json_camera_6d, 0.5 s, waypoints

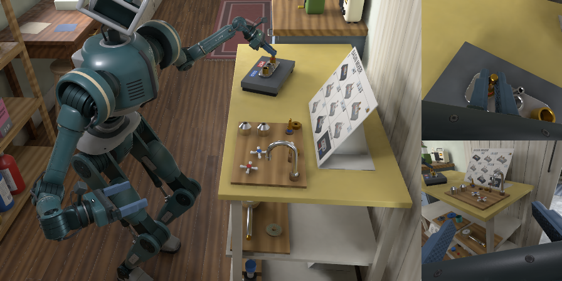R -207 144 1105, 84 -30 45, 53 29 -80, 110. L 291 -408 1908, 78 57 26, -17 59 -79, 11. Base. Camera 952, -5 -80 -60
{"right": {"position": [-0.207, 0.144, 1.105], "rotation": [-0.108, -0.910, -0.400, 0.526, 0.289, -0.800], "gripper": 0.110}, "left": {"position": [0.291, -0.408, 1.908], "rotation": [0.598, -0.571, -0.563, -0.173, 0.594, -0.786], "gripper": 0.011}, "base": [0.000, 0.000, 0.000]}

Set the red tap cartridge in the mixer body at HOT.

{"right": {"position": [-0.207, 0.144, 1.105], "rotation": [-0.108, -0.910, -0.400, 0.526, 0.289, -0.800], "gripper": 0.110}, "left": {"position": [0.292, -0.400, 1.914], "rotation": [0.599, -0.565, -0.568, -0.174, 0.600, -0.781], "gripper": 0.028}, "base": [0.000, 0.000, 0.000]}
